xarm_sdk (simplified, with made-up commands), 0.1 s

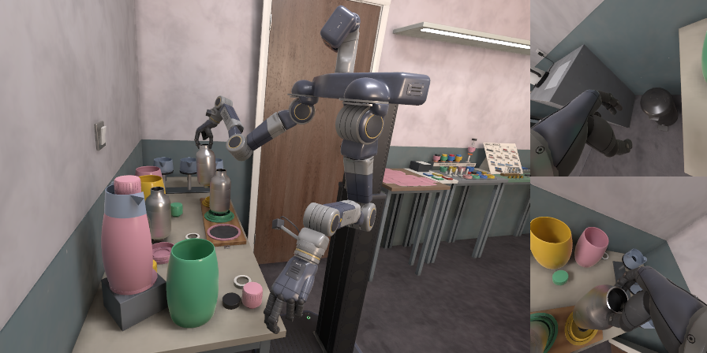R 445 -563 340, -8 6 -99, 81 -57 -10, 44, tips 15 17 124, 24 76 126, 6 75 125, -10 43 55, -22 42 51. L 339 419 150, -1 0 -100, -78 -63 1, 58, tips 15 -10 124, 24 -84 125, 6 -84 125, -10 -40 66, -21 -39 59. Base. Camera 554 906 635, -28 -92 -29, -96 27 8
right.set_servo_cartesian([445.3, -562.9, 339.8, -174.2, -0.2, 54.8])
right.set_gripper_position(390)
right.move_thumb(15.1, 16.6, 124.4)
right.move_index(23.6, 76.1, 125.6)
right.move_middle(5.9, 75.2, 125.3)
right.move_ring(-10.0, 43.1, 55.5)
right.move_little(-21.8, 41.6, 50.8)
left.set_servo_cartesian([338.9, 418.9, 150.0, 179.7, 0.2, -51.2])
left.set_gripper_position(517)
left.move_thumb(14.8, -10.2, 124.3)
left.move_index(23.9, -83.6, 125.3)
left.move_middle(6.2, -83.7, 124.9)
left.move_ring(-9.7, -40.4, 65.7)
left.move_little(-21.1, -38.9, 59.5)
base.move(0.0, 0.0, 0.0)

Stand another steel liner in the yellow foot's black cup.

right.set_servo_cartesian([413.8, -574.3, 324.4, -173.5, -0.3, 52.3])
right.set_gripper_position(261)
right.move_thumb(16.0, 36.3, 121.2)
right.move_index(22.5, 65.3, 124.0)
right.move_middle(5.8, 65.6, 122.8)
right.move_ring(-10.3, 42.5, 55.6)
right.move_little(-21.1, 40.8, 51.8)
left.set_servo_cartesian([339.0, 419.2, 149.7, 179.6, 0.1, -51.2])
left.set_gripper_position(521)
left.move_thumb(14.6, -10.2, 124.3)
left.move_index(23.8, -83.3, 125.3)
left.move_middle(6.2, -84.3, 124.9)
left.move_ring(-9.7, -40.5, 65.8)
left.move_little(-20.8, -38.9, 59.5)
base.move(0.0, -0.1, 0.0)
